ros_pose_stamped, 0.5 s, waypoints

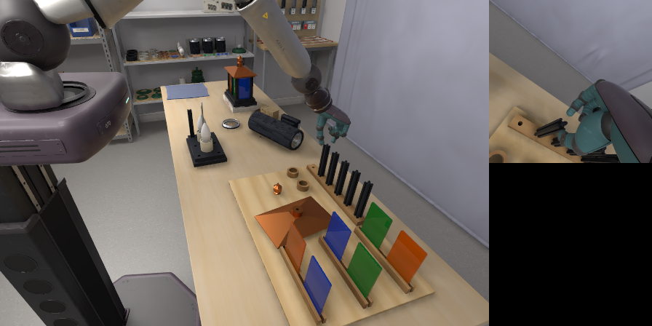R 688 225 164, 1 0 -100, 97 23 1, 14, tips 15 26 125, 15 67 126, 6 43 74, -10 40 66, -21 39 59. Base. Camera 367 -487 578, 7 82 -56, 100 -8 1
pose: {position: {x: 0.6878, y: 0.2252, z: 0.1641}, orientation: {x: 0.621, y: 0.784, z: 0.002, w: 0.002}}
gripper: {position: 0.0140}
thumb: {thumb_x: 0.0147, thumb_y: 0.0262, thumb_z: 0.1245}
index: {index_x: 0.0149, index_y: 0.0671, index_z: 0.1256}
middle: {middle_x: 0.0065, middle_y: 0.0433, middle_z: 0.0744}
ring: {ring_x: -0.0098, ring_y: 0.0404, ring_z: 0.0659}
little: {little_x: -0.0215, little_y: 0.0392, little_z: 0.0592}
base: {forward: 0.0000, left: 0.0000, turn_left: 0.000}

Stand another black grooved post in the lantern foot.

pose: {position: {x: 0.6877, y: 0.2257, z: 0.1313}, orientation: {x: 0.621, y: 0.784, z: 0.001, w: 0.002}}
gripper: {position: 0.0139}
thumb: {thumb_x: 0.0145, thumb_y: 0.0258, thumb_z: 0.1245}
index: {index_x: 0.0148, index_y: 0.0672, index_z: 0.1256}
middle: {middle_x: 0.0064, middle_y: 0.0433, middle_z: 0.0745}
ring: {ring_x: -0.0098, ring_y: 0.0404, ring_z: 0.0660}
little: {little_x: -0.0209, little_y: 0.0390, little_z: 0.0584}
base: {forward: -0.0001, left: 0.0000, turn_left: 0.000}
